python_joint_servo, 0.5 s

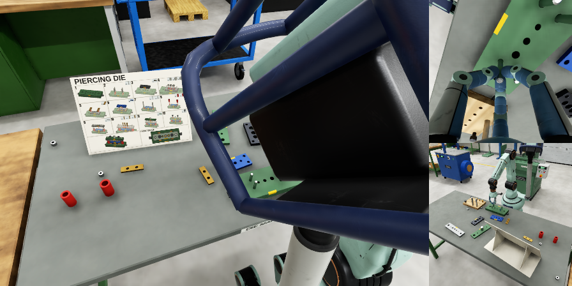R joints 8 -8 130 1 46 -12, 299 -48 78, -1 -1 -100, 100 5 -1, 5, tips 0 -11 146, 9 5 146, -9 5 146. Torso joints 126. Base. Camera -94 377 759, 64 -25 -73, -33 -94 3
arm.servo_j([0.147, -0.138, 2.270, 0.021, 0.807, -0.207])
arm.gripper.move(0.005)
arm.move_thumb(0.000, -0.011, 0.146)
arm.move_index(0.009, 0.005, 0.146)
arm.move_middle(-0.009, 0.005, 0.146)
torso.move(0.126)
base.move(0.000, 0.000, 0.000)

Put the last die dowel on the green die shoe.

arm.servo_j([0.143, -0.099, 2.298, 0.018, 0.740, -0.201])
arm.gripper.move(0.000)
arm.move_thumb(0.000, -0.005, 0.143)
arm.move_index(0.002, 0.000, 0.142)
arm.move_middle(-0.001, 0.000, 0.141)
